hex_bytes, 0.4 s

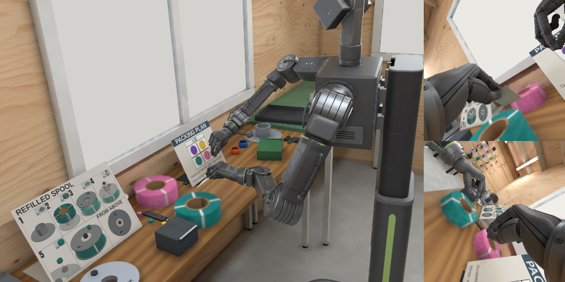R -39 714 1578, -50 83 -25, -42 -49 -77, 0, tips 13 35 104, 20 42 105, 5 41 105, -8 35 51, -18 34 46. L -56 735 1426, -76 56 33, 57 82 -7, 0, tips 12 -34 104, 20 -42 105, 4 -44 104, -9 -36 48, -18 -34 44. Base. Camera 871, -3 38 92, 100 7 0

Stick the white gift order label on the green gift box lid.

7F47FF803800800800FFF8008008008008008008008008008008008008008008008027FC808800800800FFF80080080080080080080080080080080080080080080070C3DE85C
